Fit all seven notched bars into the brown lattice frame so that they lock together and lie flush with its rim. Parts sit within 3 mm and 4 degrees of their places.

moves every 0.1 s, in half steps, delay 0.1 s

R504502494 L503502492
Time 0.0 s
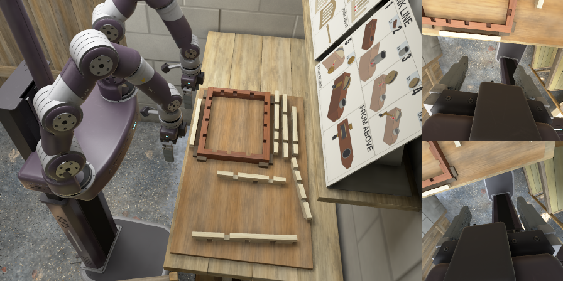C552 R474752442502600501480501402094e442641414 L488755503501600501479501402094e457637491

B501500503
B502501511
L507502495 B503504521
B502508530
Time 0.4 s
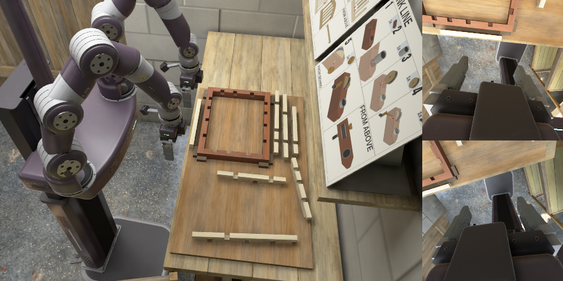C552 R474752445502600501483501401094e443641416 L487755507501600501482501402094e456637494

B502512539
B501516548
R498502505 B501519556
B500522564
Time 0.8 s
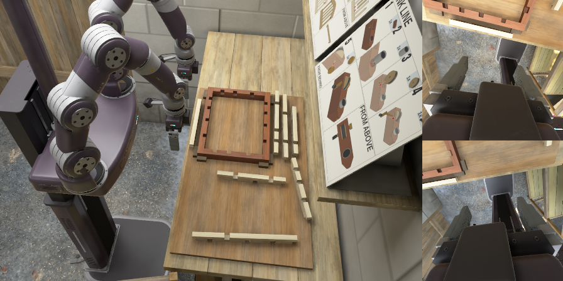C552 R476752460501600501496501400094e448641428 L480755522501600501495501400094e451637506

B500524571
L502502495 B501526576
B502525579
L488500509500500500500 B502526582
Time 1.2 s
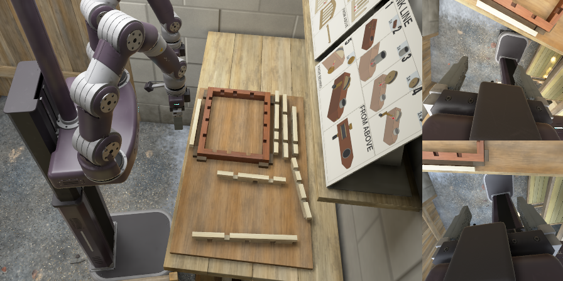C552 R475753483500600502517501402094e451641448 L466756545500600501517501401094e436637525

B501527584
B501528585
B499530585
B499529582
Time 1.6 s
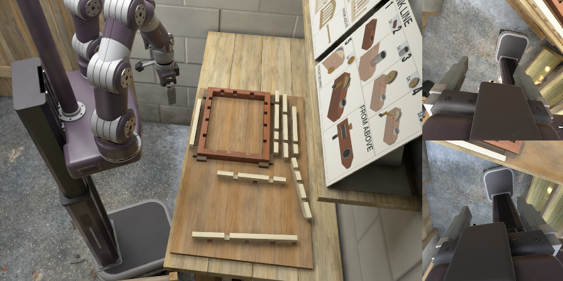C552 R461752512501600501541500409094e450641470 L437756570501600500540500409094e418637542

B501524578
B502521573
B502520568
B502518561
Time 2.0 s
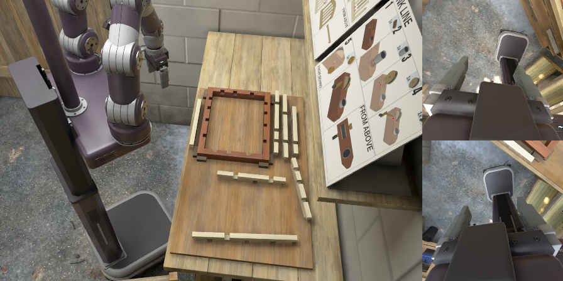C552 R450752531500600501559501420094e445641489 L414756583500600501559501419094e398637552

B502516554
B502514545
L505496492 B502511536
B501507525
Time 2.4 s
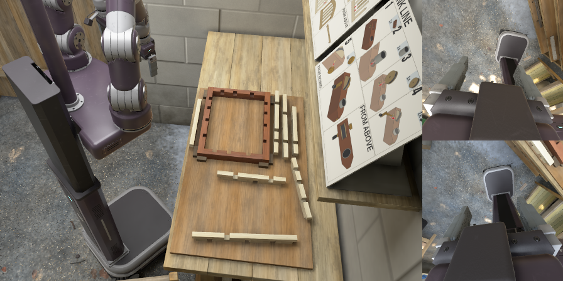C552 R438752543500600501570501428094e440641500 L396756589500600501569501428094e385637556

B501504515
B501502508
B506499513
B513496528
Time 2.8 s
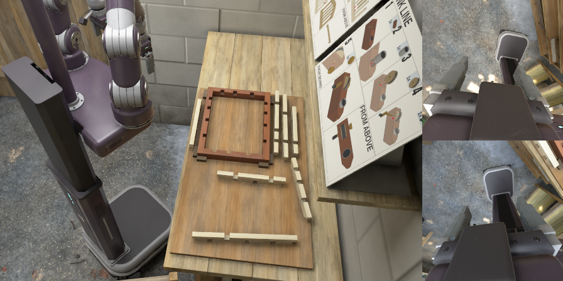C552 R436752545500600501573501431094e440641503 L392756590500600501572501431094e382637557

B521494546
B526493558
B530493566
B530493567
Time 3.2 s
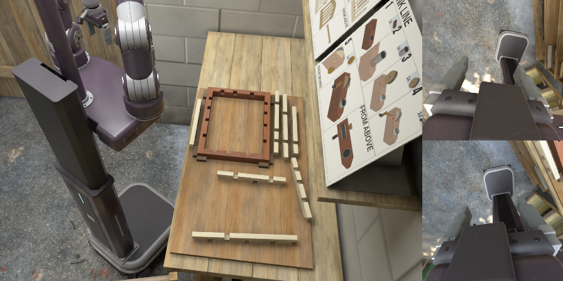C552 R436752556500600501582501443094e445641515 L385756594499600501582501443094e380637560

B528493562
B523494552
B516496537
B508498519
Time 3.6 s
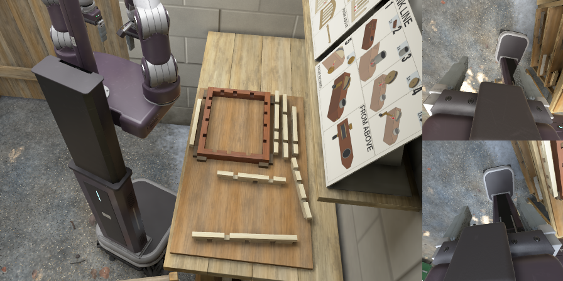C552 R433752568500600501590501456094e449641527 L377756597499600500590501455094e378637561

hold
hold
hold
hold
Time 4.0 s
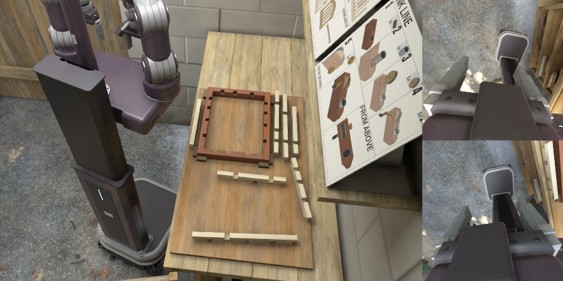C552 R432752568500600501590501457094e449640527 L376756596499600501590501456094e378636561

hold
hold
hold
hold
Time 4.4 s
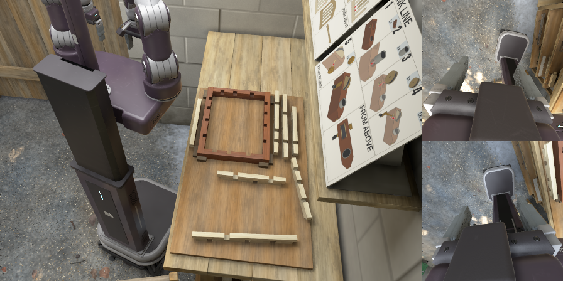C552 R433752568500600501590501457094e449640527 L377756597499600501590501456094e378636561

R511500496500500500460
R528500500500498500460
R562500504500496500460
R592498506500496500469
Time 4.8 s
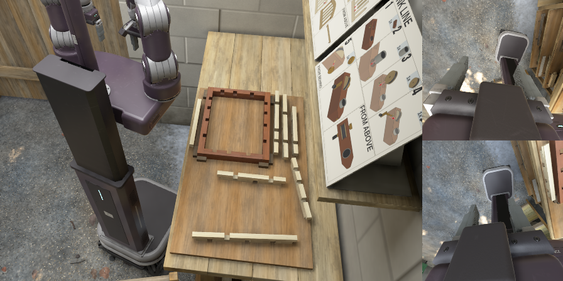C552 R438752569500600501591501458052e452640527 L376756597499600501590501456094e378636560

R611498505499496498500
R619500504499494498500
R618500500499492498500
R617500498499492496500
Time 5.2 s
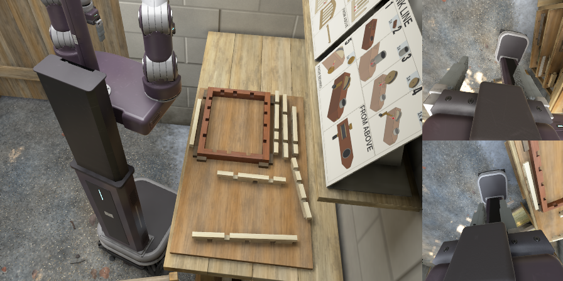C552 R462752570499600500593501462030e463639528 L377756597499600501590501456094e378636560

R613500493499494496500
R612500492499494496500
R611500488499494496500
R608500485499494496500
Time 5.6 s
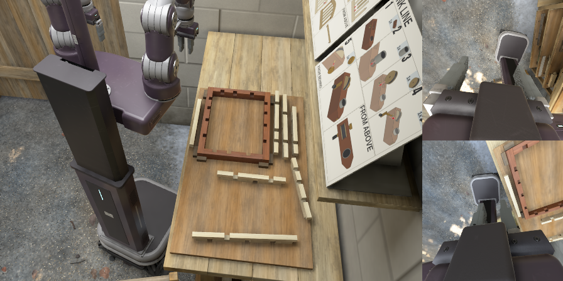C552 R484752569500600499594500467030e474640528 L377756596499600501590501456094e378636560

R604500482499494496500
R603498478499492496500
R599500473499492496500
R598500471500494496500
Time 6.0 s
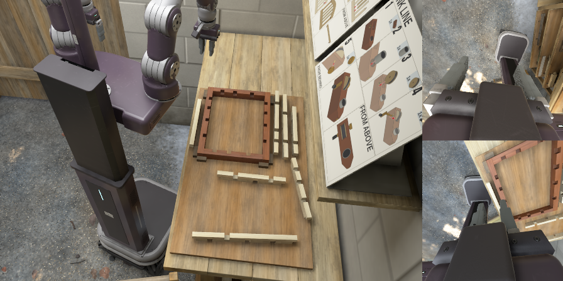C552 R505752566501600499596499471030e483642527 L377756596499600501590501456094e378636560

R595500468499494496500
R592500465499494498500
R588500462499494498500
R587500458499494496500
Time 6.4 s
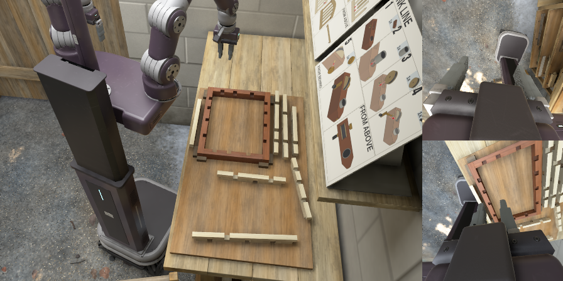C552 R524752559502600499597498476030e493644525 L377756596499600501590501456094e378636560

R584500455499494496500
R582500452499492496500
R579500449499492496500
R577500445499494496500
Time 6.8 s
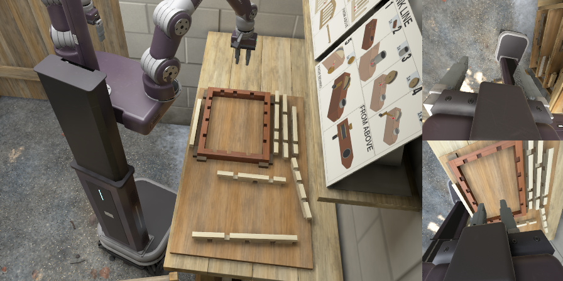C552 R540752550503600498598496481030e501646521 L377756596499600501590501456094e378636560

R574502442499494498500
R571502439497494499500
R568502436497494497500
R566500432499492496500
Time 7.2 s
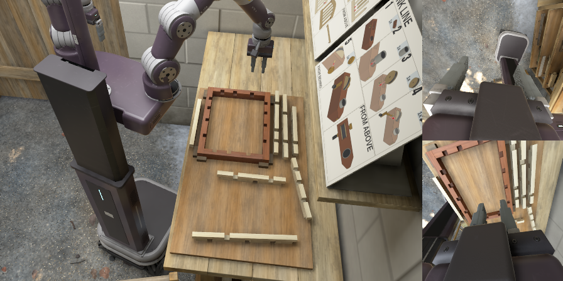C552 R555752539504600497599496485030e508649515 L377756596499600501590501456094e378636560

R563502429499492496500
R561506425499494498500
R559520424499494498500
R557536420499494496500
